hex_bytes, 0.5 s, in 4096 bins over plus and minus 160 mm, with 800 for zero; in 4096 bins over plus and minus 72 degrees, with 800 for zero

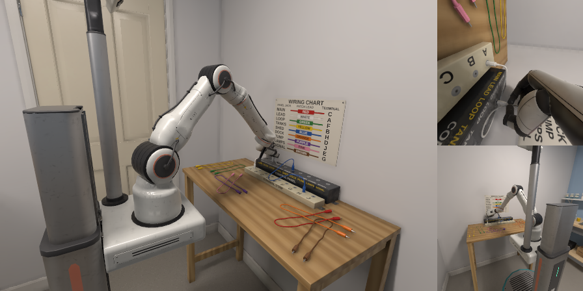R 343 362 1228, 73 55 40, -48 -1 88, 0, tips 24 56 154, 26 75 156, 9 62 97, -14 57 86, -30 57 78. Base. Camera 472, 0 24 97, 100 -1 0

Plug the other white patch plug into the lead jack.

88C7F4836800800800FFF8008008008008008008028027C27F68107C77F48117D0800800800
